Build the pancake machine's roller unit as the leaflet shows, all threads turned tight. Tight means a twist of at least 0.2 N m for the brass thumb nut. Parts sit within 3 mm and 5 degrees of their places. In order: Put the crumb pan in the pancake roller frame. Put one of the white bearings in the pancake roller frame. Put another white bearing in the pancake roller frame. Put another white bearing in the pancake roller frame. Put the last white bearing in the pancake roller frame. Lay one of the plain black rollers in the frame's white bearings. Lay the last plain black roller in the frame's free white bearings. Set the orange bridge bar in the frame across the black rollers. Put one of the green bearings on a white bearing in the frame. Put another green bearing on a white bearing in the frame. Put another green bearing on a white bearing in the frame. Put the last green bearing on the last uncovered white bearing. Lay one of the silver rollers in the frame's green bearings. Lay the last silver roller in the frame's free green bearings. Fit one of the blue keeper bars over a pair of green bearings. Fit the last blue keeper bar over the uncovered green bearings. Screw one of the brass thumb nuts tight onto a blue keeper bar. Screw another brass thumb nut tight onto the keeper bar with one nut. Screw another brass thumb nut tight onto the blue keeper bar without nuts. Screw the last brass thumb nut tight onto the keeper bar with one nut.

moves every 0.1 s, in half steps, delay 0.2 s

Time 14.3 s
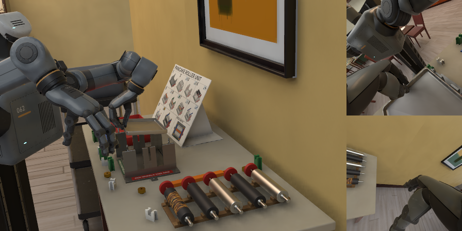C518 R447582471500600500592500462096t517487622i529606623m506607625r482607621e341570479 L442627627500600500599500515000t517460623i524446625m506448623r487451621e435593706

hold
hold
hold
hold
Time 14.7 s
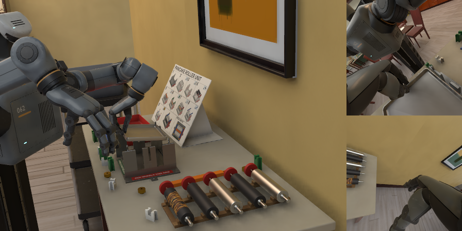C518 R447583471500600500592500462096t517487622i529606623m506607625r482607621e341570479 L442631626500600499599500515000t517460623i524446625m506448623r487451621e435595706

L500514500
L498532498500502498500t510454469i497532481m500510494
L498552498
L498570498
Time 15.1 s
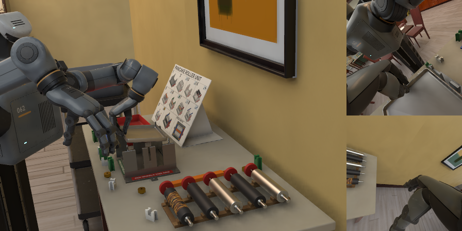C518 R447583472500600500592500462096t517487622i529606623m506607625r482607621e341570479 L442633626500600500599500515000t517460623i524446625m506448623r487451621e434596706

L498584500
L498586500
L500568500
L500542500
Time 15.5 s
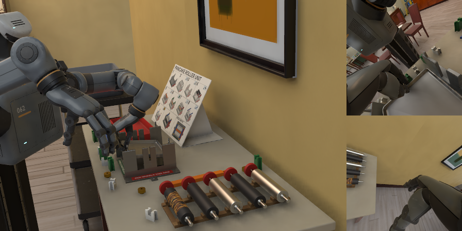C518 R447583471500600500592500462096t517487622i529606623m506607625r482607621e341570479 L442650626500600500599500515000t517460623i524446625m506448623r487451621e433602707

L502524500
L502514500
L504508501
L504506501
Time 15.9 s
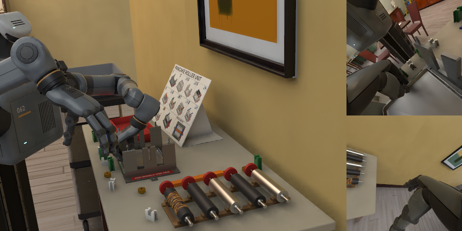C518 R447583471500600500592500462096t517487622i529606623m506607625r482607621e341570479 L442659626500600499599500514000t517460623i524446625m506448623r487451621e432607706

L502508502
L502508500
L500508500
L498506500
